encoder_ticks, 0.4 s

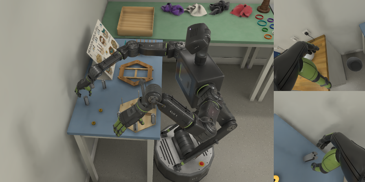R joints 91 23 -96 53 66 -61 52, 712 -208 954, 0 1 -100, 97 -24 0, 51, tips 15 14 125, 24 80 125, 6 80 125, -10 40 66, -21 39 59. L joints 125 50 -80 73 86 -98 23, 523 341 1286, -1 0 -100, -100 0 1, 96, tips 15 12 123, 21 -106 124, 4 -106 125, -13 -107 122, -28 -104 102. Torso joints 404. Base. Camera 628 951 2207, -15 -65 -75, -96 26 -3
3087,2312,958,2650,2800,1355,2639,51,15,14,125,24,80,125,6,80,125,-10,40,66,-21,39,59,3466,2615,1138,2879,3030,934,2307,96,15,12,123,21,-106,124,4,-106,125,-13,-107,122,-28,-104,102,404,0,0,2048

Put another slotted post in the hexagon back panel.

3075,2309,958,2643,2794,1366,2640,42,15,19,125,24,75,125,7,75,125,-10,40,66,-21,39,59,3466,2615,1138,2879,3029,934,2306,96,15,12,123,21,-106,124,4,-106,125,-13,-107,122,-28,-104,102,404,0,0,2048
